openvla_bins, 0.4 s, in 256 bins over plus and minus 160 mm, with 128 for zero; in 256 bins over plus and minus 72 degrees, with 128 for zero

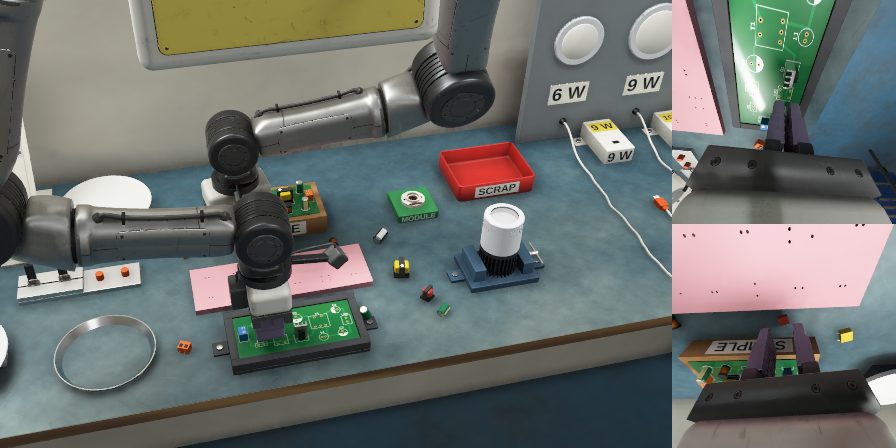R -149 17 1299, 0 77 64, -93 24 -28, 25. L -92 141 1138, 0 77 64, 23 62 -75, 5. Base. Camera 1703, 0 -77 -64

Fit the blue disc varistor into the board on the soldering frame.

127 139 136 128 127 127 67 127 129 129 128 128 128 1 128 128 128
